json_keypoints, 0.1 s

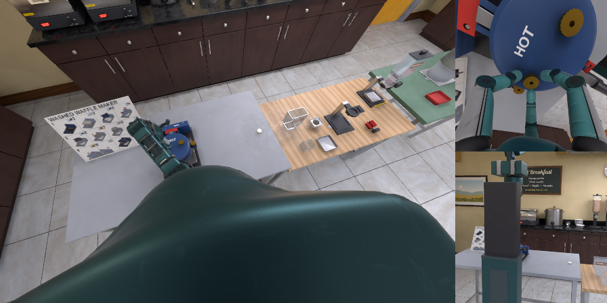R 548 206 171, -10 -1 -99, -99 0 10, 37, tips 0 -27 153, 24 14 152, -23 13 152. Base. Camera 88 -18 897, 41 -13 -90, -30 -95 0
{"arm": {"points": [560.9, 206.6, 290.5, 576.8, 205.9, 168.1, 519.9, 205.7, 174.1], "thumb": [0.0, -26.9, 152.7], "index": [23.5, 13.6, 152.2], "middle": [-23.1, 13.3, 152.4]}, "base": [0.0, 0.0, 0.000]}

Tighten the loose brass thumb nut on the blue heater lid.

{"arm": {"points": [560.4, 207.5, 289.8, 577.2, 210.8, 167.7, 521.5, 199.4, 173.0], "index": [23.3, 13.8, 152.2], "middle": [-22.8, 13.4, 152.4]}}
